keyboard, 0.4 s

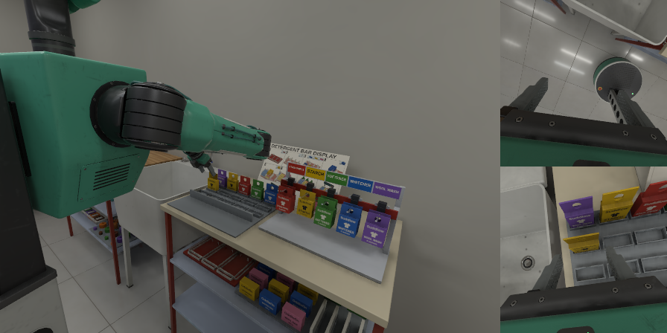R -197 357 1096, 33 82 47, 81 1 -59, 70. L -753 106 1043, 0 100 0, 92 0 -38, 110. Base. Camera 481, 2 28 96, 100 -6 0

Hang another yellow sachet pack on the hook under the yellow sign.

R> d13 f32 w18
